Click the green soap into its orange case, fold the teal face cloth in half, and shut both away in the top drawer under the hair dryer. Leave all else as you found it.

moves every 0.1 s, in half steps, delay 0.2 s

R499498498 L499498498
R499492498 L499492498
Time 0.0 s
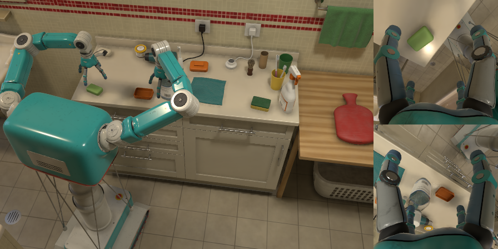C551 R464821572500600499406500534126t500427623i572500623m500572623r428500623e490781505 L370836611500600500594500466126t500573623i573500623m500427623r427500623e298794618

R499478498e507500505 L499478498e501492502
R499460498e512492510 L499460498e503478501
R501450497e509482509 L501450497e502466499
R500444496e505478511 L498446496e503464496
R499448498e504478509 L499448498e501464497
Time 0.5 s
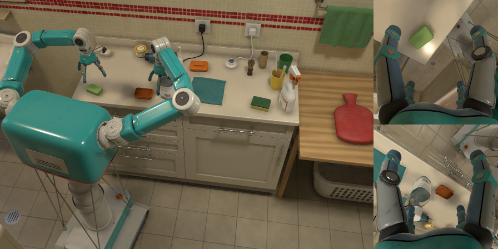C551 R464812572500600499406500534126t500427623i572500623m500572623r428500623e491778507 L370828611501600500594500466126t500573623i573500623m500427623r427500623e299790617

R497456499e504476507 L500456500e502466499
R499460498e504476507 L499460498e502468499
R501462497e504478507 L499462498e502470499
R500470500e505482506 L499470498e500474500
Re505494506 L499484498e501486502
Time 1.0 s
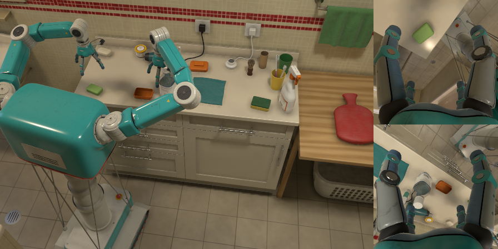C551 R464801572500600499406500534126t500427623i572500623m500572623r428500623e492772509 L370816611500600500594500466126t500573623i573500623m500427623r427500623e299780617

hold
hold
hold
hold
E499501
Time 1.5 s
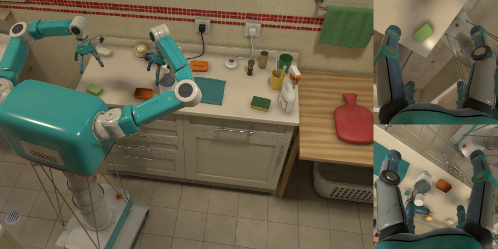C551 R464801572500600499406500534126t500427623i572500623m500572623r428500623e493771510 L370816611500600500594500466126t500573623i573500623m500427623r427500623e299778617

E489509
R499496498 E474520
E466527
E473521
hold
hold
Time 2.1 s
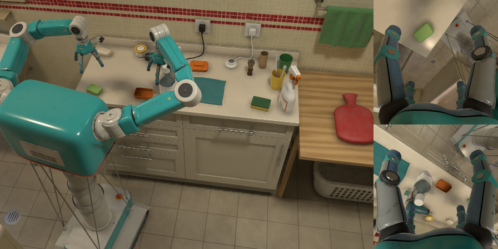C551 R464801572500600499406500534126t500427623i572500623m500572623r428500623e493771510 L370815611500600500594500466126t500573623i573500623m500427623r427500623e299778617

hold
hold
hold
hold
L498512504500502500500t500499500i499500500m500501500r501500500
L494528509500504500500t500494502i492500503m500508503r509500503
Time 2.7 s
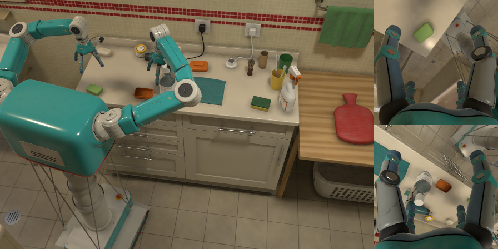C551 R464801572500600499406500534126t500427623i572500623m500572623r428500623e493771510 L370815611500600500594500466126t500573623i573500623m500427623r427500623e299778617

L489542512500506500500t500497500i497500500m500503500r503500500
L487548513500506500500t500496501i493500502m500507502r506500502
L488550515500506500500t500489502i483500503m500517503r517500503
L488552515500508500500t500497499i498500499m500502499r502500499
L488552515500508500500
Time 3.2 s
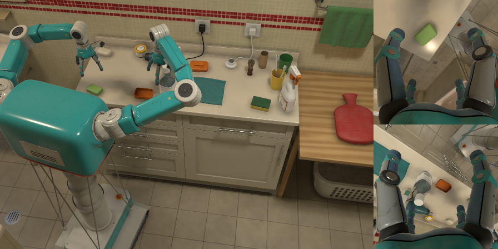C551 R464801572500600499406500534126t500427623i572500623m500572623r428500623e493771510 L367827614500600500592500461116t500566625i563500626m500437626r436500626e296785619

L488552515500506500500t500501498i505500497m500495497r495500497
L488552515500506500500t500498499i500500498m500500498r500500498
L488552515500508500500t500495500i497500499m500502499r503500499
L488556515500508500500t500494500i496500500m500504500r504500500
L488564515500506500500i495500500m500505500r505500500
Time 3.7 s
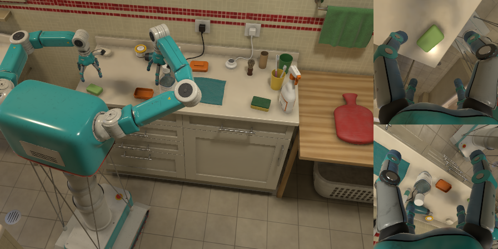C551 R464801572500600499406500534126t500427623i572500623m500572623r428500623e493771510 L365842619500600500589500455110t500562623i562500623m500438623r438500623e292794620

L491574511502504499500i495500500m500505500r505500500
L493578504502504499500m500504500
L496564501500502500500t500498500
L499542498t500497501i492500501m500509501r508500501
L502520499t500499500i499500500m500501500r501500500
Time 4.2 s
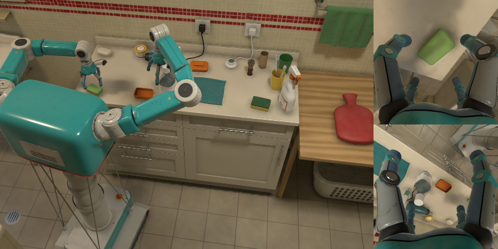C551 R464801572500600499406500534126t500427623i572500623m500572623r428500623e493771510 L362862622500600500587500451100t500557623i556500623m500444623r444500623e290804619

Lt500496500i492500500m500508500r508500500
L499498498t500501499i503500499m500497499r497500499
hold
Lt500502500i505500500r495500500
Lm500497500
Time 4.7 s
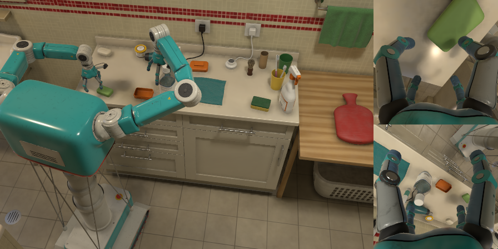C551 R464801572500600499406500534126t500427623i572500623m500572623r428500623e493771510 L363865622500600500587500451096t500555623i554500623m500446623r446500623e290806619

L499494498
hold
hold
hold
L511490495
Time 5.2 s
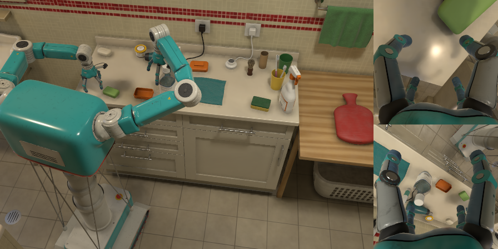C551 R464801572500600499406500534126t500427623i572500623m500572623r428500623e493771510 L363864622500600500587500451098t500556623i556500623m500444623r444500623e290806619

L526480492
L549468491
L567460489500498500500
L578456486
L578464484
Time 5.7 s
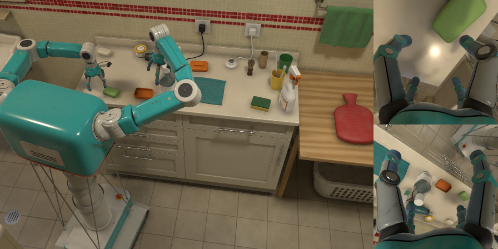C551 R464801572500600499406500534126t500427623i572500623m500572623r428500623e493771510 L375858620500600500588500452098t500556623i556500623m500444623r444500623e300803619

L559502487
L533540492
L512550497502498499500
L503534498
L501516497
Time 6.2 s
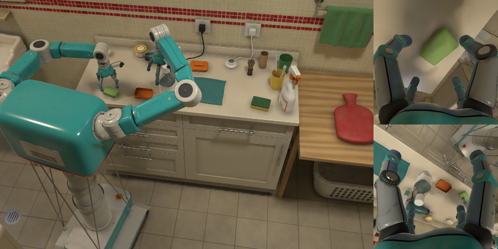C551 R464801572500600499406500534126t500427623i572500623m500572623r428500623e493771510 L386862618500600500588500453098t500556623i556500623m500444623r444500623e313805616

hold
hold
hold
L499506496
L499514491
L501522490
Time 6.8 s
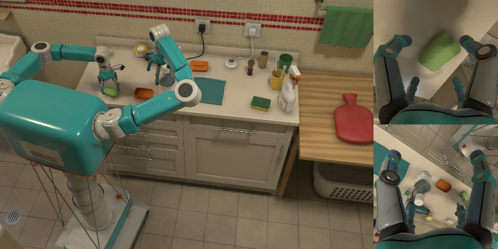C551 R464801572500600499406500534126t500427623i572500623m500572623r428500623e493771510 L386866617500600500588500453098t500556623i556500623m500444623r444500623e313806616

L500526493500498500500
L499526496
L499518498
L499508498
hold
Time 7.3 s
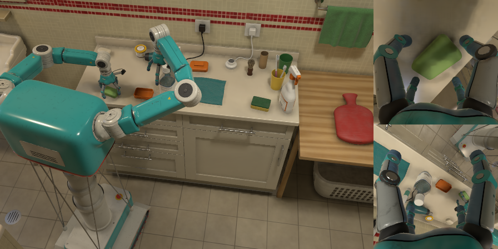C551 R464801572500600499406500534126t500427623i572500623m500572623r428500623e493771510 L386872616500600500589500454098t500556623i556500623m500444623r444500623e314810615

hold
Lt500494500i496500500m500504500r504500500
Lt500486500i488500500m500512500r512500500
Lt500488500m500512500
Li488500500m500512500r512500500
Lt500508500i488500500m500499500r512500500
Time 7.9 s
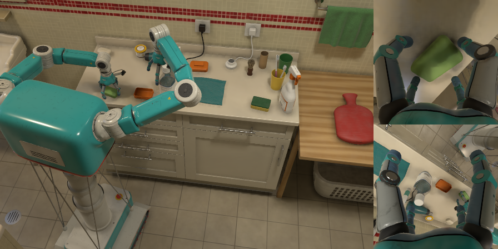C551 R464801572500600499406500534126t500427623i572500623m500572623r428500623e493771510 L386872616500600500589500454083t500547623i549500623m500451623r451500623e314810615

Li488500500m500499500r512500500
Li488500500r512500500
Li488500500r512500500
Li488500500r512500500
Lt500488499i489500496m500514499r511500496
